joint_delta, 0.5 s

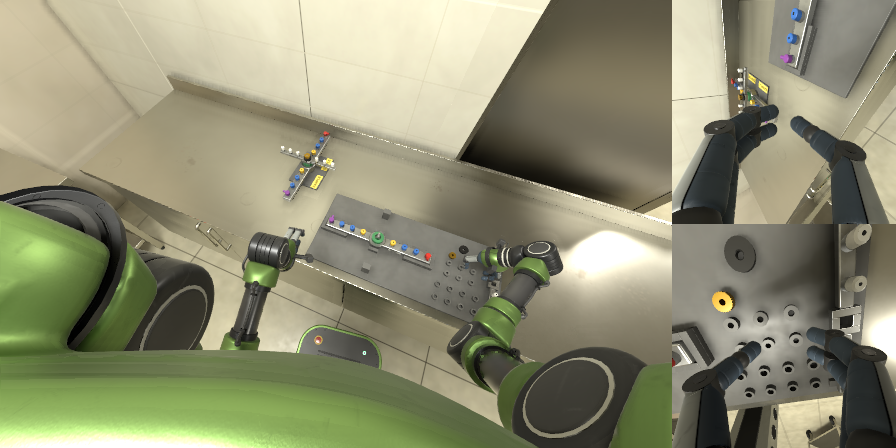R joints 34 12 79 39 -102 76, 483 -408 80, 1 0 -100, -26 -96 0, 50, tips 0 -34 145, 12 33 147, -12 33 146. L joints 0 -30 136 0 -96 0, 394 219 212, 77 0 -64, -64 0 -77, 13, tips 0 16 145, 12 -14 146, -12 -14 146. Torso joints 824. Base. Camera 95 15 941, 46 12 -88, 24 -97 0

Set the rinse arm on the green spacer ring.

R584590346453464339499t500500500i500500500m500500500 L500499500500500500501t500500500i500500500m500500500 B500500500
